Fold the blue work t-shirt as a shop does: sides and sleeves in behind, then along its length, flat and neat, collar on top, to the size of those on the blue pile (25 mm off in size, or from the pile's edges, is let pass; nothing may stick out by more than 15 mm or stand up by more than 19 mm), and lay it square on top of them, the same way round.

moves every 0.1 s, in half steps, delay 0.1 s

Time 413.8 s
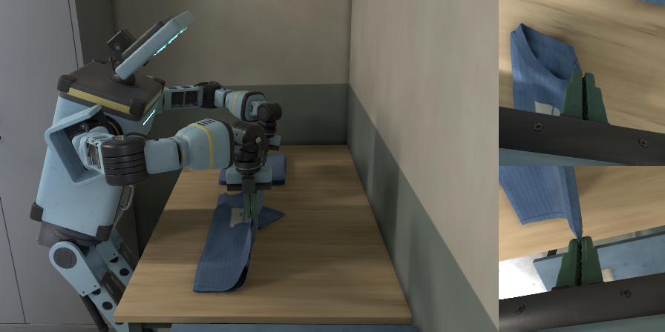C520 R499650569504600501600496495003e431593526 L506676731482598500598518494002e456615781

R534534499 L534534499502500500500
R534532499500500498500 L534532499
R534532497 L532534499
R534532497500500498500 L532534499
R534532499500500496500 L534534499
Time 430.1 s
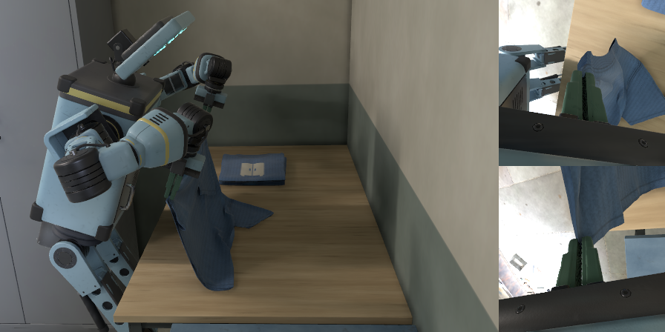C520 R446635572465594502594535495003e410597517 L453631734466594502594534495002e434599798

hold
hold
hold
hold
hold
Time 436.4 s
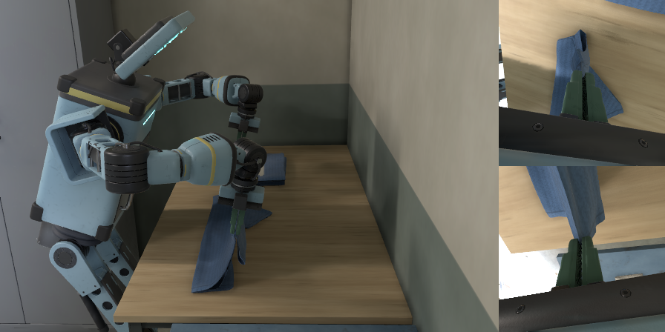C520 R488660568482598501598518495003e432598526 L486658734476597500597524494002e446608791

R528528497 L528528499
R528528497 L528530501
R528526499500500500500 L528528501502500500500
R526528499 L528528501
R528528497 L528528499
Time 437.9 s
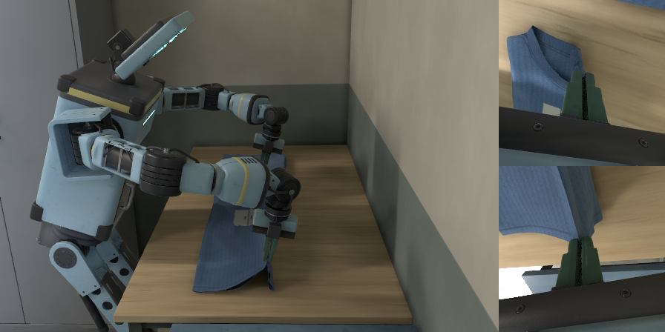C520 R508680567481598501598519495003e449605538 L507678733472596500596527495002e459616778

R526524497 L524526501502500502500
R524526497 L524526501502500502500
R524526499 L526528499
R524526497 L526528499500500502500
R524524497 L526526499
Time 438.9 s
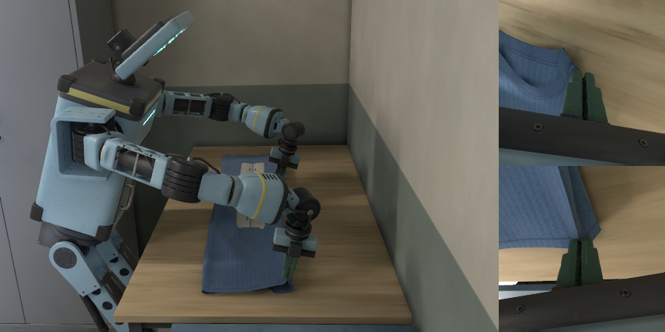C520 R521694567480598501598520495003e460615550 L521692733468595500595532495002e468623762

R518520499 L520522499
R514516502 L514518500500500500500
R512512500 L514516500
R510512500 L514516500
R512514502 L514516498
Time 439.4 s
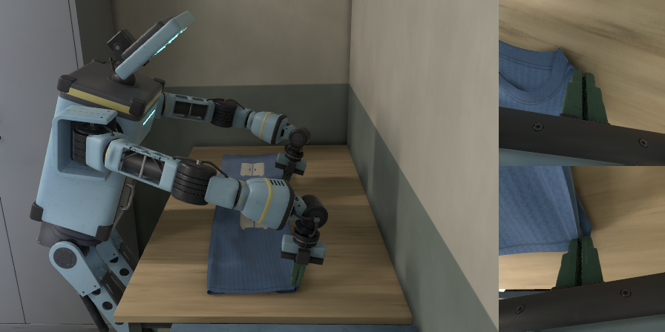C520 R525699566480598501598520495003e463619558 L526697732467595500594532495002e472626752

R510514500 L512514498
R506508500498500498500 L508508500
hold
hold
L500502500
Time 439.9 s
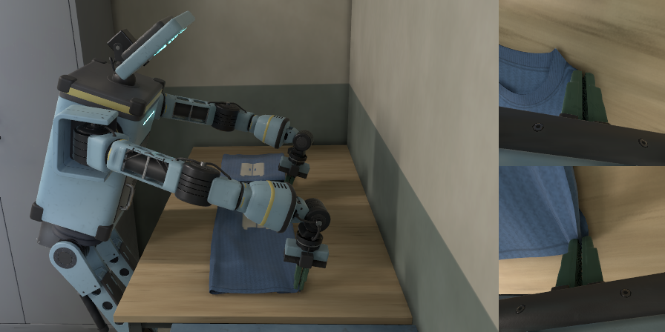C520 R527702567481598501598519495003e465621561 L529700732468595500594532495002e473628746

hold
hold
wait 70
R502500502500500500510 L500500500502500500510
R504502502 L502502498502500500512
R504502504500502498500 L502504498502500498500
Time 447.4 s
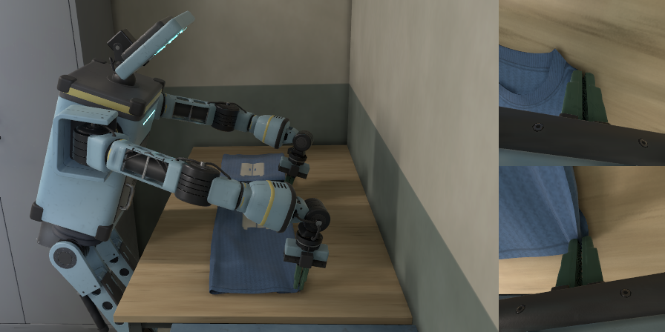C520 R527702567481598501598519495005e465622561 L529700732468595501595532495004e473628746

R504502504500500496505 L502504498500500498504
R504502502500500496500 L502502498500500496500
R504502500500500496504 L504500498500500496503
R504502500500500496500 L504500500500500496500
R506500500500500494500 L508500500500500494500
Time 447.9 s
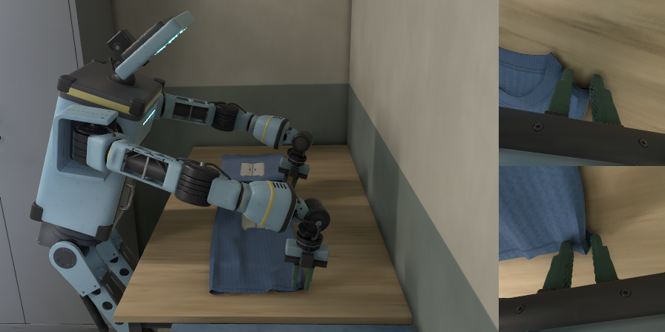C520 R529702567484599501599516494022e465622561 L529701731470595501595530495021e473628747

R514500500500500492500 L514500500500500492500
R520500499500500490500e502492502 L518500499500500492500
R522500501500500490500 L522500499500500490500
R522500499500500488500 L524500499500500490500
R522500499500500488500 L522500499500500490500
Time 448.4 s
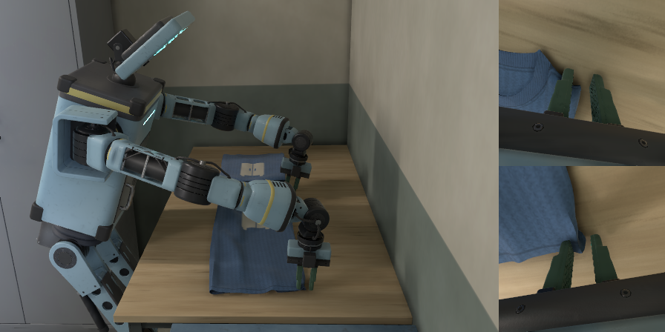C520 R533702567491600500599509494022e465620560 L533701731477597501597523495021e473628747

R522500497500500488500 L522500499500500490500
R522500499500500488500 L522500501500500488500
R520498499500500490500 L522498499500500488503
R512486500500500492500 L512486500500500490500
R504474500500500494504 L504472500500500492500e495478532
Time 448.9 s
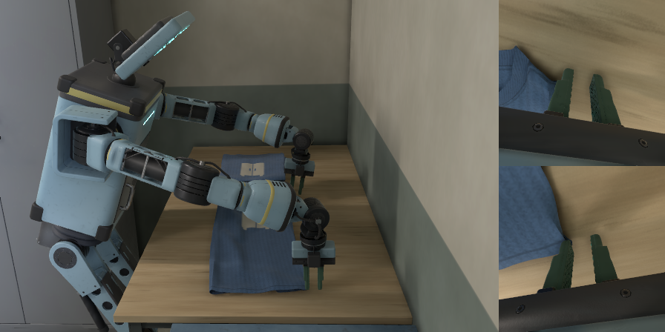C520 R538702567502600500600498494022e464621560 L539701731487599501599513495024e473628747

R500468500 L500466500500500492500
R500468500500500498503 L500466500500500492504
R498470500500500498500 L500468500500500492500
R498466500500500498506 L500464500500500494505
R488458500500500500500 L492458498500500496500
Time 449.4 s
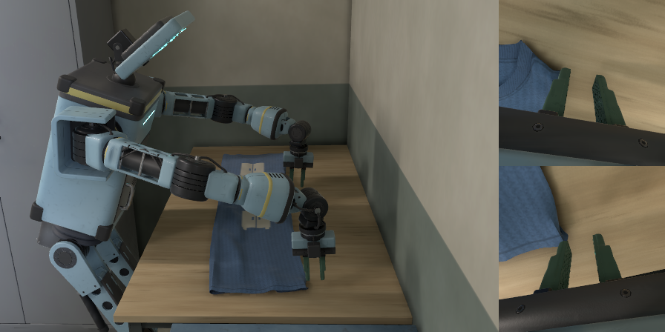C520 R539694567506600500600494494028e463615555 L540693731495600501600505495028e471622756

R476450501500500504506 L484450501500500496506
R470446501500500506500e485460472 L480446501500500496500
R470446503502500506505 L478446501500500498505e485470534
R472448501502500508500 L480446501498500498500e485468532
R474452501500500508500 L482450501498500498500
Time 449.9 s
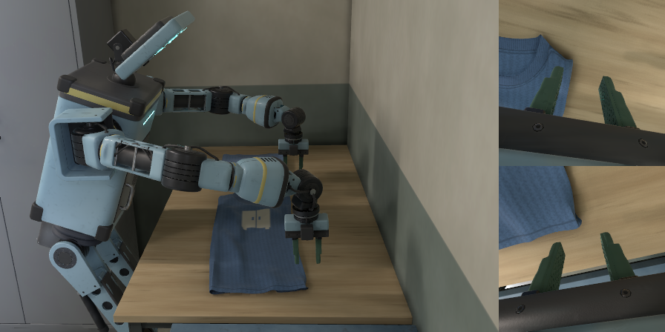C520 R533681567503600500600497495045e458607548 L536680731499600501600502495044e468616765

R482472501 L488472500
R494488500 L496488500
L500500498500500500500
hold
R500500504500498500500 L498502496500498500500
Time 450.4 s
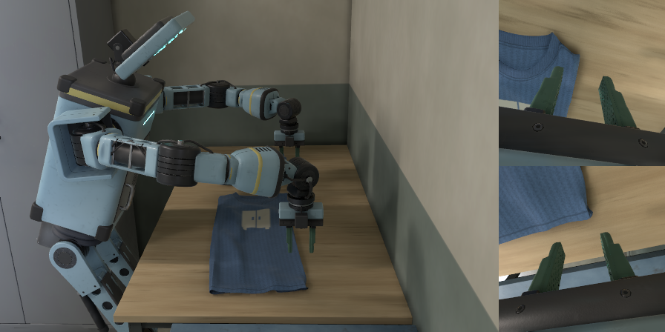C520 R530674567500600500600500494045e456603546 L533673731500600500600500495044e466612769

R499504516500490500500 L485504474500490500500
R495508528500480500503 L474508453500480500503
R493510534500474500500 L468508441500474500500
R495508534500474500500 L468508439500474500500
R495508536500474500500 L468508439500474500500
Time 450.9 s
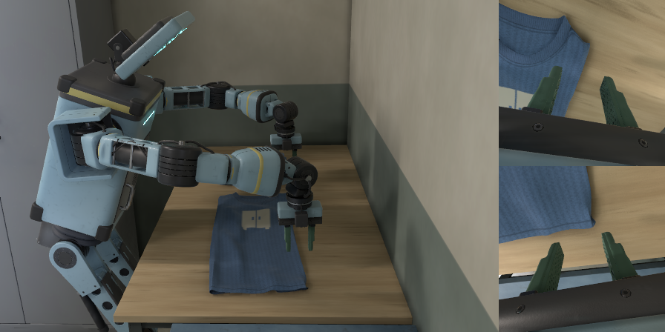C520 R529675572500600500600500507048e457604546 L528674723500600500600500508047e466613769

R495510536500472500500 L468508439498474502500e508502486
R493510534500472500500 L468508439498474502500e509500484
R493510534500474500500 L468508441500474500500
R493510534502474500500 L466508441500472500500
R495508534502474500500e508498512 L466508439500472502500
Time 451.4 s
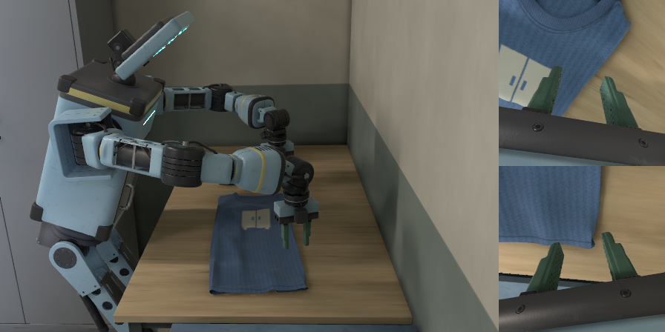C520 R527678582500600500595500532048e459605549 L519676707500600501595500532047e469614764

R495508534500476500500 L468508441500474502500
R495508536500474500503 L468510439498474500503
R493510536500474500500 L468510439498474500500
R495508534500474500500 L468508441500474500500
R495508534500474500500 L468508439500474500500e513504464
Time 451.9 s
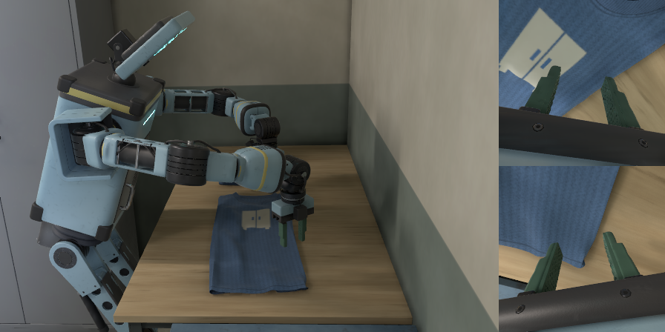C520 R526680591500600500584500554051e461605552 L511679690500600500584500554050e472617757

R493510534500474500500 L466508439500474502500e513504464
R493508534500474500500 L468508441498474502500e513508462
R493510534500474500500 L466510441500474502500
R495508534500474500500 L468508441500474500500
R495510534500474500503 L468508439500474500503
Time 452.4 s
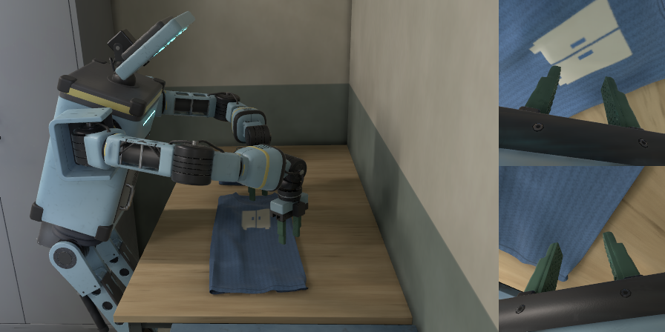C520 R524682601500600500568500573051e464607556 L502681674499600501568500573050e475619746

R495508534500474500500 L468508441500474500500
R495508536500474500500e509498520 L468508441500474500500
R495508534500474500500 L466510441498474502500
R495508534502474498500 L466508441498474502500
R493510534502474500500 L468508441500474500500
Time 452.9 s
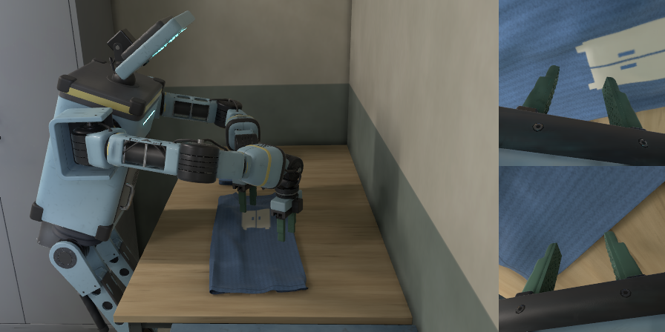C520 R523685610500600500548500588054e466607561 L493684658500600500548500588053e477623733

R493508534500474500500 L468508439500474500500e502506446
R495508534500474500500 L466510439500474500500
R495510534500474500500 L468508441500474500503
R495508534500474500500 L468508441500474502500
R495508534500474500503 L468508441500474502500
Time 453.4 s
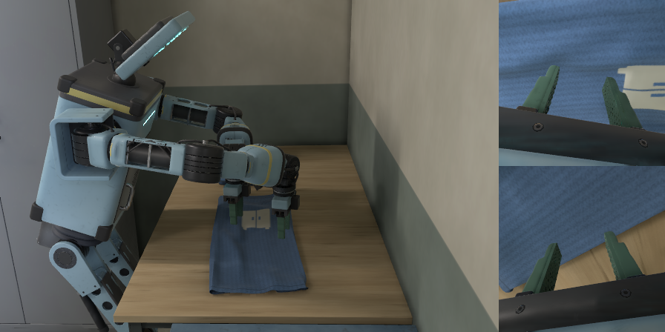C520 R521687620500600500525500597054e469610566 L484686642500600501525499597054e477626719

R495508534500474500500e509500524 L466508441500474500500
R493512532500476500500e509500524 L468510445500476500500
R497518520500484500500 L481518467500486500500
R500526508 L494528488
R500532500 L500532500
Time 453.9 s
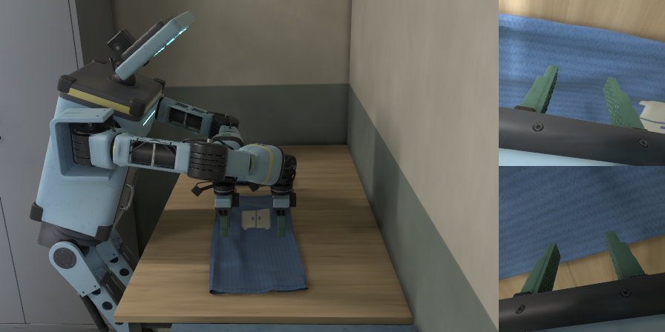C520 R519690628499600500504500600057e471611572 L476689628500600501504499600056e474629705

R500532498 L500530500498500500500
R500532500 L500532500
R500532500 L500532502e494510498
R502530500 L500532500e496508496
R500528500 L500528500
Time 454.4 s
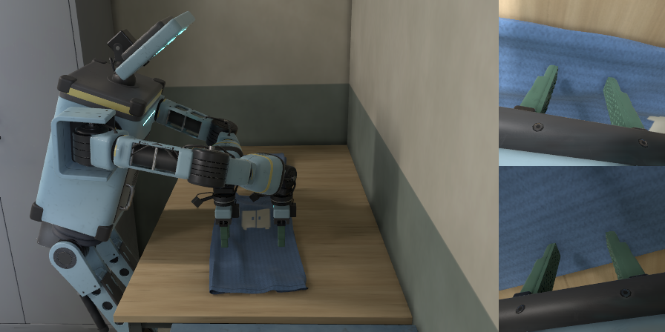C520 R519699628499600500504500600057e471616574 L476698628500600500504500600056e472634705

R498522500 L498520500
L502504500
R500500500500500498497 L500500500500500500497
L500500500500500500509
R500500500500500500503 L500500500
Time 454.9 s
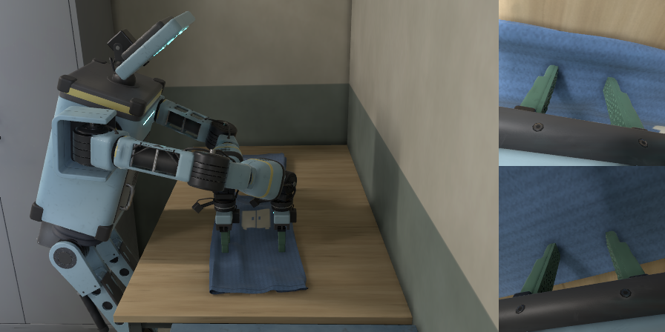C520 R520703628500600500504500600053e471619575 L476702628500600500504500600053e472635704

hold
R500500500
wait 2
R500502500 L500502500
R500506500 L500506500
R500508500 L500508500
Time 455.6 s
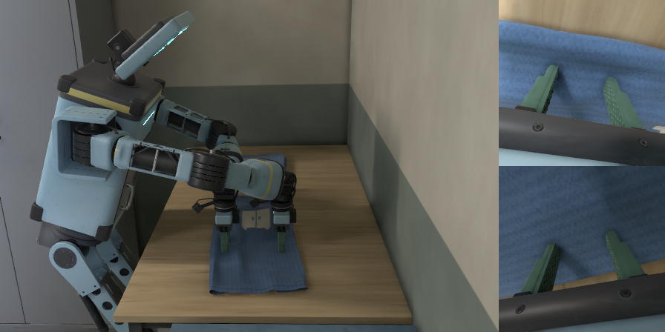C520 R520703628500600500504500600056e471619575 L476702628500600500504500600055e472635704

R500508500 L500508500
R500508500 L500510500
R500510500 L500510500
R500508502500500500493 L500508502500500500494
R500508504 L500508504
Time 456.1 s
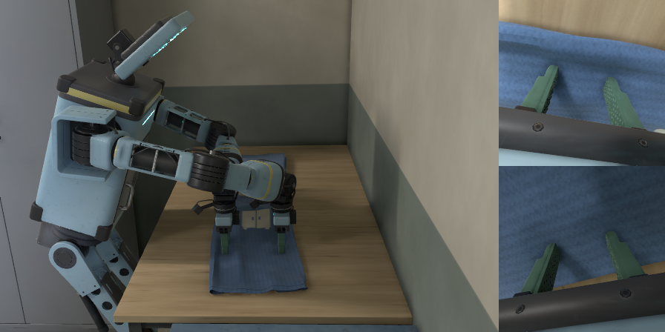C520 R520704628500600500504500600056e471619575 L476703628500600501504499600055e471636704

R500508506500500500491 L500508508500500500491
R500508506 L500508508
R500508506500500502493 L500508508498500502492
R500508508 L500508510
R500508508500500500494 L502508508500500502494
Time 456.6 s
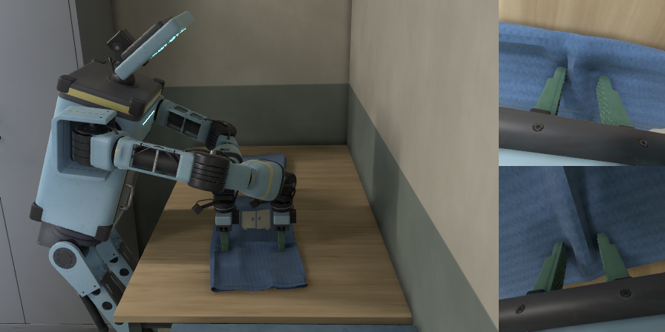C520 R520704630500600500504500600037e471620576 L476703629500600500504500600038e472636705

R500508508 L502508508
R500508506500500500494 L500508508500500500493
R500508508 L502508510
R500508508500500500493 L500508510500500500494
R498508508 L500508510
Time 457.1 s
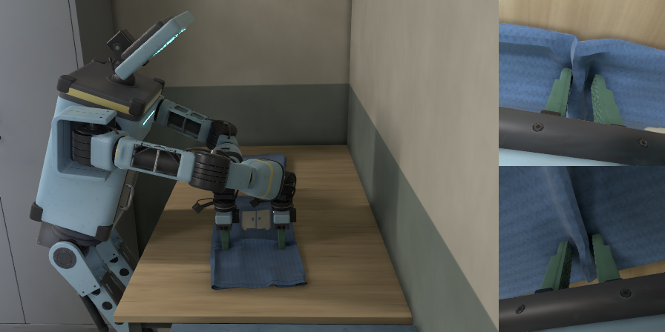C520 R520704631500600500504500600021e471620578 L476703631500600501504499600021e472636707

R500508506500500502494 L502508508500498502493
R500508508 L502508510
R500508510500500500494 L500508510500500500494
R500508510 L500508512
R498508508502500500496 L500510510500500502496
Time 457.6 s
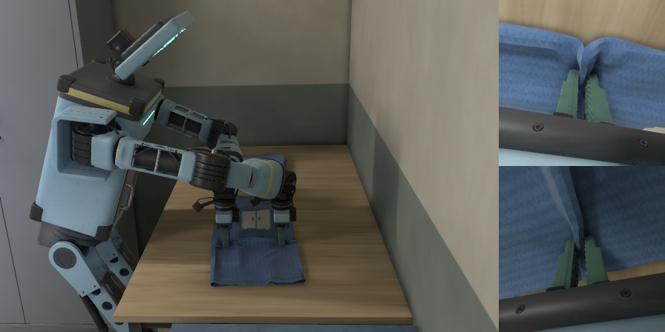C520 R520704633500600500504500600010e472620579 L476703632500600500504500600010e472636709

L502508508
R500508504500500500497
L502510504502500500500
L500510504502500500497
hold
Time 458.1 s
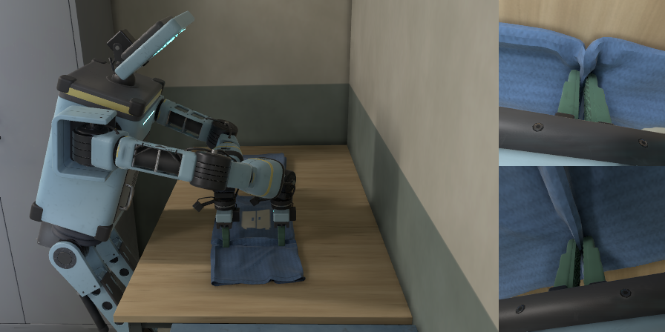C520 R520704634500600500504500600006e472620580 L476703633500600500504500600007e472636710

L502508504500500500497
hold
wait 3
R500502506 L500500508
R500494510 L500492512
R500488512502498500500 L500488514500500502500
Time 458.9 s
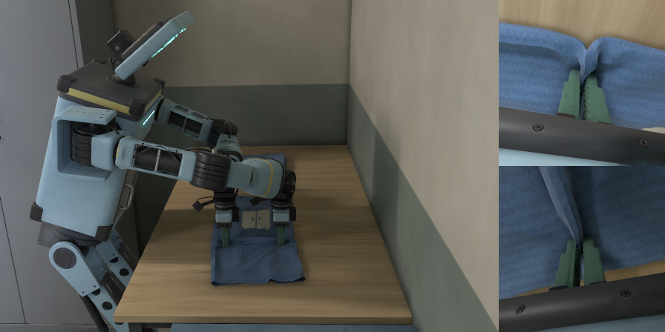C520 R520704634500600500504500600006e472620580 L476703634500600500504500600007e473636710

R502482512 L500484512
R500482510 L500482510
R500482510 L500480510
R501478518502500502500 L501476518502500500500
R501470528 L501470528
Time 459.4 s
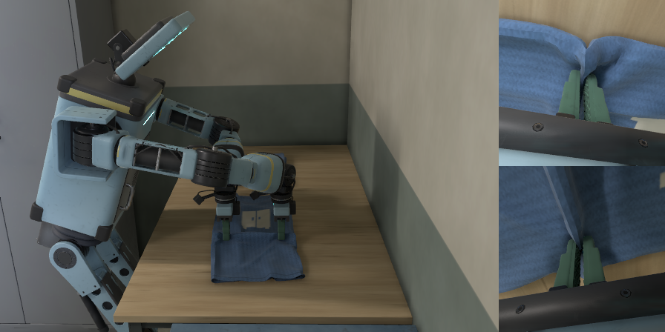C520 R520700637500600501503499600006e472618580 L476698637500600500504500600007e474634714

R501468532502502500500 L501466532504500502500
R501468532502502500500 L499468532
R501468530504500500500 L499468530502500500500
R501468530 L501468532504500500500e507474526
R499466532502500500500 L501468530
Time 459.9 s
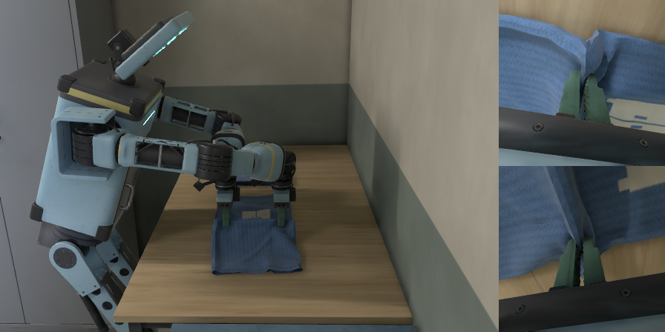C520 R520691645500600503504497600006e474615584 L477689645500600503503497600007e476630721

R501466532502500500500 L501466530502500500500
R501470530504500500500e505482518 L499468532504500500500
R501468532 L499468532
R501466532502500500500 L501466532504500500500
R501466532502500500500 L501466532
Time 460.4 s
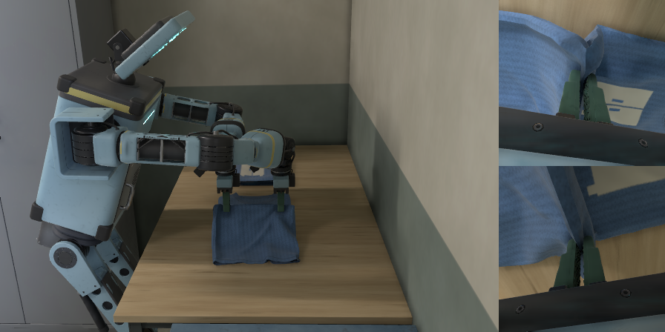C520 R520682653500600506503494600006e474610589 L477680653500600506503494600007e477624728

R501466532504500500500 L501468532502500502500
R501466530 L499468532504502502500
R501468532504500500500 L501466530
R501468532 L501466530504500500500
R501468532502500500500 L501468532
